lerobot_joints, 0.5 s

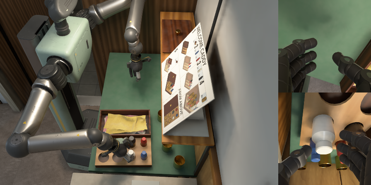R joints 102 92 -109 120 -56 0 -6, 477 -397 907, 40 28 -88, -55 84 1, 42, tips 0 -31 144, 23 32 147, 0 28 148, -23 32 147. L joints 116 23 -107 122 -72 17 -52, 414 65 972, 0 0 -100, 50 -87 0, 26, tips 0 22 145, 23 -21 147, 0 -21 147, -23 -21 146. Torso joints 702. Base. Camera 632 -901 2065, -13 61 -78, 98 20 0
{"right_j1.pos": 101.7, "right_j2.pos": 91.9, "right_j3.pos": -108.5, "right_j4.pos": 119.6, "right_j5.pos": -55.6, "right_j6.pos": 0.1, "right_j7.pos": -6.5, "right_grip.pos": 33, "right_thumb_x.pos": 0.0, "right_thumb_y.pos": -30.8, "right_thumb_z.pos": 144.5, "right_index_x.pos": 23.0, "right_index_y.pos": 32.5, "right_index_z.pos": 146.5, "right_middle_x.pos": 0.0, "right_middle_y.pos": 28.5, "right_middle_z.pos": 147.7, "right_ring_x.pos": -23.0, "right_ring_y.pos": 32.4, "right_ring_z.pos": 146.6, "left_j1.pos": 115.9, "left_j2.pos": 22.9, "left_j3.pos": -106.5, "left_j4.pos": 122.1, "left_j5.pos": -72.0, "left_j6.pos": 16.7, "left_j7.pos": -51.7, "left_grip.pos": 20, "left_thumb_x.pos": 0.0, "left_thumb_y.pos": 22.3, "left_thumb_z.pos": 144.9, "left_index_x.pos": 23.0, "left_index_y.pos": -21.0, "left_index_z.pos": 146.6, "left_middle_x.pos": 0.0, "left_middle_y.pos": -21.1, "left_middle_z.pos": 146.5, "left_ring_x.pos": -23.0, "left_ring_y.pos": -21.0, "left_ring_z.pos": 146.5, "t1.pos": 702.5, "forward.pos": 0.0, "left.pos": 0.0, "turn_left.pos": 0.0}

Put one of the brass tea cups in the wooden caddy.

{"right_j1.pos": 101.9, "right_j2.pos": 92.1, "right_j3.pos": -108.2, "right_j4.pos": 119.8, "right_j5.pos": -56.1, "right_j6.pos": 0.3, "right_j7.pos": -6.4, "right_grip.pos": 38, "right_thumb_x.pos": 0.0, "right_thumb_y.pos": -34.2, "right_thumb_z.pos": 145.2, "right_index_x.pos": 23.0, "right_index_y.pos": 33.2, "right_index_z.pos": 146.5, "right_middle_x.pos": 0.0, "right_middle_y.pos": 33.5, "right_middle_z.pos": 146.6, "right_ring_x.pos": -23.0, "right_ring_y.pos": 33.2, "right_ring_z.pos": 146.6, "left_j1.pos": 115.9, "left_j2.pos": 22.9, "left_j3.pos": -106.5, "left_j4.pos": 122.1, "left_j5.pos": -72.0, "left_j6.pos": 16.7, "left_j7.pos": -51.7, "left_grip.pos": 21, "left_thumb_x.pos": 0.0, "left_thumb_y.pos": 22.6, "left_thumb_z.pos": 144.9, "left_index_x.pos": 23.0, "left_index_y.pos": -20.9, "left_index_z.pos": 146.9, "left_middle_x.pos": 0.0, "left_middle_y.pos": -21.4, "left_middle_z.pos": 146.6, "left_ring_x.pos": -23.0, "left_ring_y.pos": -21.1, "left_ring_z.pos": 146.4, "t1.pos": 702.5, "forward.pos": 0.0, "left.pos": 0.0, "turn_left.pos": 0.0}
